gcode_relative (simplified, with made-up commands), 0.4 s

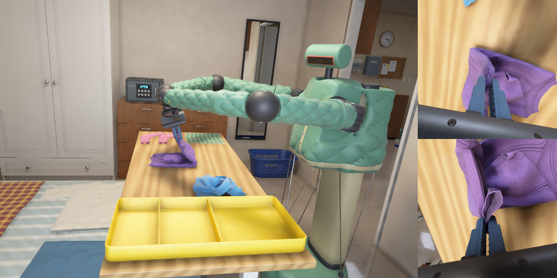R 835 -76 154, -31 11 -94, 95 1 -31, 6. L 835 70 155, -31 -9 -95, 95 0 -31, 9. Base. Camera 916 1414 546, -16 -95 -28, -99 15 7

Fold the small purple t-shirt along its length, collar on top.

T1 G91 G1 X52.4 Y0.0 Z-25.7 A-0.5 B5.3 C-0.3 S6.3
T2 G91 G1 X53.0 Y0.0 Z-25.2 A0.0 B5.4 C-0.1 S8.1
